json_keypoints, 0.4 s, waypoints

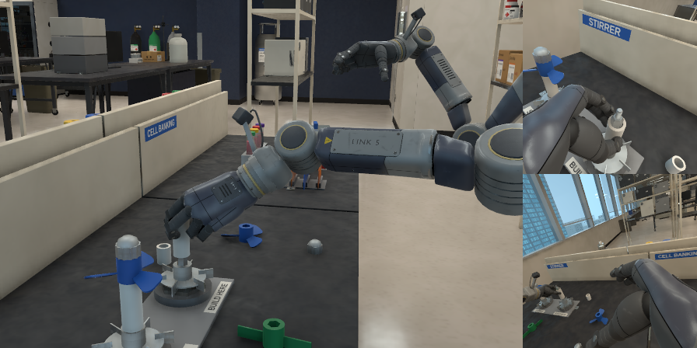R 535 -88 365, -2 85 -52, 94 19 27, 96, tips 15 -12 123, 21 106 124, 4 106 125, -13 107 122, -28 104 102. L 678 486 133, 65 -20 -73, -31 -95 -2, 22, tips 15 -28 124, 24 -65 126, 6 -64 125, -10 -42 56, -22 -42 51. Base. Camera 226 1157 438, 40 -88 -26, -91 -42 1
{"right": {"points": [538.2, -189.7, 427.9, 480.6, -98.8, 349.2, 589.9, -76.3, 380.9], "thumb": [14.9, -12.0, 123.1], "index": [21.1, 105.6, 124.2], "middle": [3.9, 106.3, 125.3], "ring": [-12.6, 106.7, 121.6], "little": [-28.1, 104.3, 102.2]}, "left": {"points": [599.8, 510.0, 221.0, 671.2, 466.4, 132.6, 684.2, 505.8, 133.3], "thumb": [14.9, -27.6, 123.9], "index": [23.6, -64.6, 125.6], "middle": [6.0, -63.7, 124.7], "ring": [-9.7, -42.2, 55.9], "little": [-21.9, -41.7, 51.1]}, "base": [0.0, 0.0, 0.000]}

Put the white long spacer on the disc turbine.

{"right": {"points": [538.3, -190.0, 428.1, 480.7, -99.0, 349.6, 590.0, -76.4, 381.2]}, "left": {"points": [600.4, 509.7, 201.0, 674.2, 473.2, 112.7, 682.5, 498.4, 113.2], "thumb": [16.0, -37.5, 121.6], "index": [22.8, -58.6, 123.4], "middle": [5.9, -60.3, 123.5], "ring": [-9.8, -42.1, 56.0], "little": [-21.6, -41.7, 51.1]}}
